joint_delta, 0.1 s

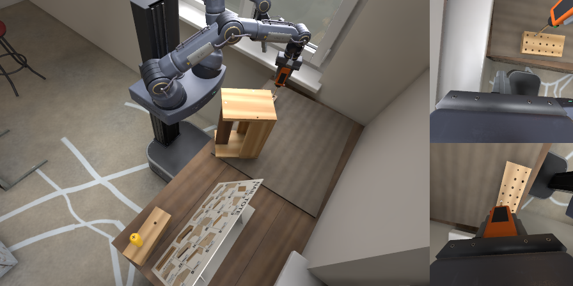R joints -59 74 -18 41 5 83 116, 425 266 208, 0 -1 -100, -91 -40 1, 42. L joints 33 -20 -9 135 -8 36 -36, 255 384 213, 34 2 -94, 8 -100 1, 0. Torso joints 590. Base. Camera 647 -676 970, -26 47 -84, 79 61 9

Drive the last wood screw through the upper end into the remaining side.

R501501500495500504500490 B500500500
